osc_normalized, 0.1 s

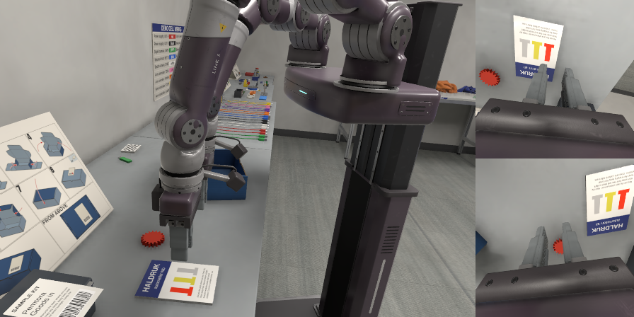R 405 180 119, 0 2 -100, 22 98 2, 26. L 442 354 122, 0 -3 -100, 21 98 -3, 26. Base. Camera 436 837 478, -16 -92 -36, -99 15 6

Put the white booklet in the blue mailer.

[0.002, 0.003, -0.001, 0.000, 0.000, 0.000, 0.45, 0.001, 0.002, -0.001, 0.000, 0.000, 0.000, 0.45, 0.062, 0.073, 0.003]
